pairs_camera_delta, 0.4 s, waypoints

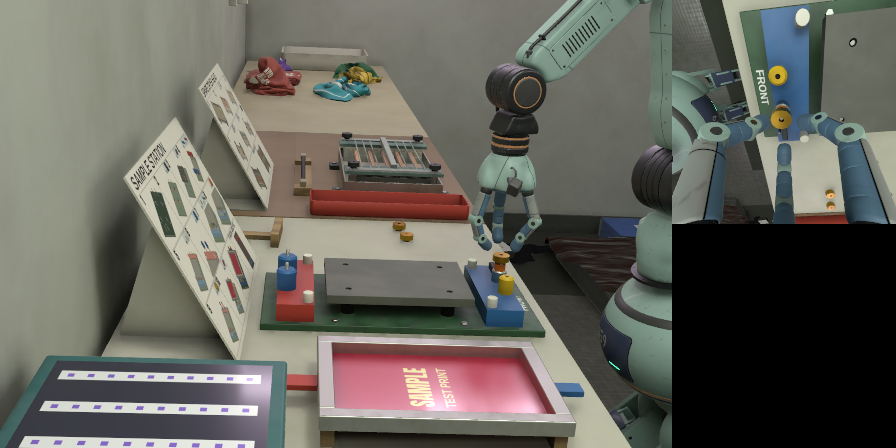R 272 27 1458, -4 95 30, -84 -20 51, 36, tips 0 -26 146, 22 13 146, -23 14 146. Base. Camera 561, 5 -95 -30

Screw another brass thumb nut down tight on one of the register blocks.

position x=-30 y=-21 z=+74 rotation rx=+1.4 ry=-35.6 rz=-11.3 grip=-1 thumb thumb_x=+0 thumb_y=+0 thumb_z=+0 index index_x=+1 index_y=+0 index_z=+0 middle middle_x=-1 middle_y=+0 middle_z=+0 | base forward=+0 left=+0 turn_left=+0.0
